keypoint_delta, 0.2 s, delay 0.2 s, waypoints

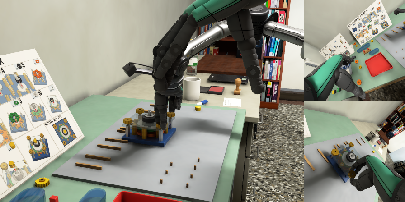R 31 333 914, 0 100 -1, -3 1 100, 16, tips 12 31 123, 24 63 125, 6 60 123, -10 41 57, -21 40 52. L 75 101 433, 0 100 0, 98 0 -22, 96, tips 15 12 123, 21 -106 124, 4 -106 125, -13 -107 122, -28 -104 102. Base. Camera 408, 0 28 96, 100 -1 0

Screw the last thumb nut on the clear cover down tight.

R498499501475501505523500500t499498500i500500500m500502500r500500500l501499501 L499500502500499499500500499 B500500500
